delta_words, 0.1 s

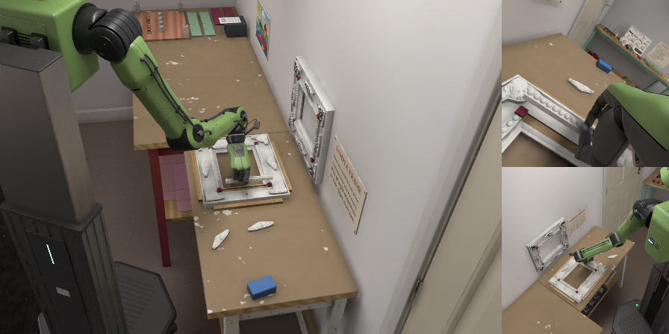R 10 1111 1248, 0 100 -5, 20 -5 -98, 3, tips 18 34 106, 18 59 108, 7 45 63, -10 43 55. Base. Camera 1171, 2 64 77, 100 -3 0

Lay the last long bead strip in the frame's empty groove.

R left 7 down 12 away 1 tipaway 1 close 3t500505498i501493496m500500500r500500500 B500500500
